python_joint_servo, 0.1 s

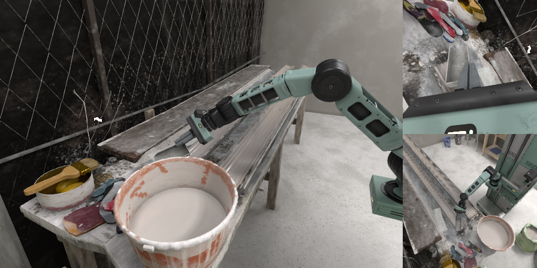R joints -14 42 -13 78 84 29 41, 970 46 126, 71 45 -54, 70 -36 62, 2. Torso joints 451. Camera 484 782 562, 42 -80 -42, -89 -46 -3
arm.servo_j([-0.250, 0.734, -0.232, 1.362, 1.469, 0.498, 0.719])
arm.gripper.move(0.002)
torso.move(0.451)

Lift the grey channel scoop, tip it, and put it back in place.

arm.servo_j([-0.271, 0.753, -0.215, 1.365, 1.512, 0.542, 0.841])
arm.gripper.move(0.000)
